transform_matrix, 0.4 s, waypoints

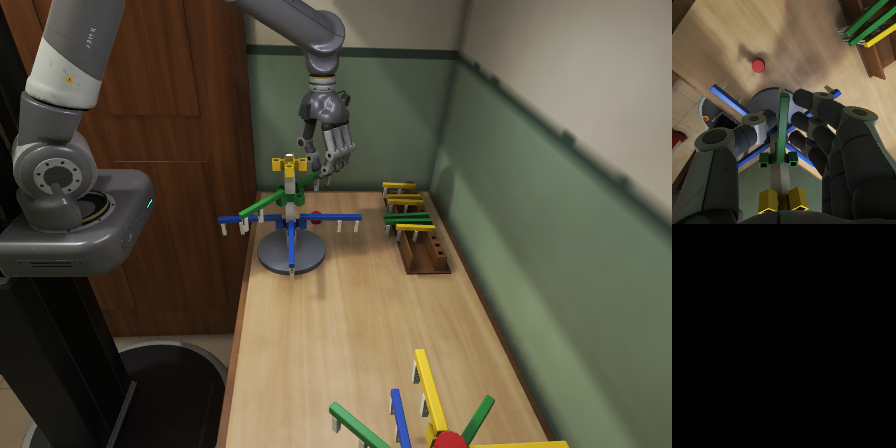R 552 193 214, 3 -13 -99, 75 -66 11, 18, tips 0 -22 176, 30 19 178, 0 19 178, -30 19 178. Base. Camera 514 -698 675, 7 81 -58, 100 -6 4
matrix: 0.664 0.747 0.027 0.552 0.743 -0.656 -0.128 0.193 -0.077 0.105 -0.991 0.214; gripper: 0.018; thumb: 0.000 -0.022 0.176; index: 0.030 0.019 0.178; middle: 0.000 0.019 0.178; ring: -0.030 0.019 0.178
base: 0.000 0.000 0.000

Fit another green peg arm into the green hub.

matrix: 0.664 0.747 0.027 0.551 0.743 -0.657 -0.128 0.192 -0.078 0.105 -0.991 0.224; gripper: 0.020; thumb: 0.000 -0.023 0.176; index: 0.030 0.020 0.178; middle: 0.000 0.021 0.178; ring: -0.030 0.020 0.178
